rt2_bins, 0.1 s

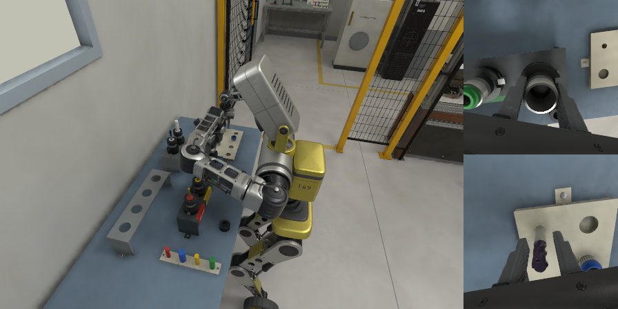R 376 -539 59, 0 0 -100, -100 -9 0, 34. L 355 -156 186, 13 -5 -99, -36 -93 0, 39. Base. Camera 84 749 980, 14 -74 -66, -98 -21 3

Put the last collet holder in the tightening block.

0 128 128 128 128 128 128 177 128 128 124 128 128 128 189 128 128 128
